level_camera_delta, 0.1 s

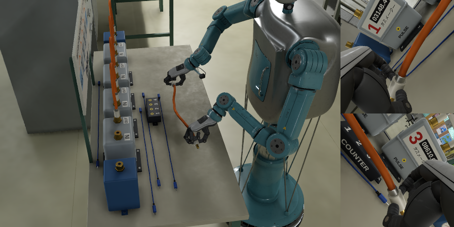R 4 1118 1596, -20 96 20, -97 -17 -15, 7, tips 18 31 106, 18 61 108, 7 45 63. L 97 1119 1167, -9 96 -26, 95 16 26, 7, tips 18 -31 106, 18 -61 108, 6 -44 63. Base. Camera 1204, 0 63 78, 100 1 0

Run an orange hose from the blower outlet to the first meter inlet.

R498467471482504504493t501516491i504482489m500500500 L491467486515498511493t502484492i504517489m500500500 B500500500
